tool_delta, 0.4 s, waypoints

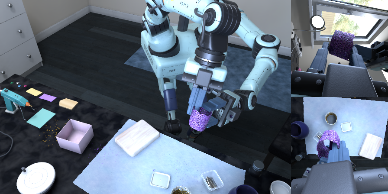R 120 432 436, -20 93 -31, -95 -10 30, 4. L 156 466 445, -73 -31 -61, 22 -95 22, 46. Camera 726, 0 67 75, 100 0 0

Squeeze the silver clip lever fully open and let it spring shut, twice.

R499499502500500500502 L500501500499500499530
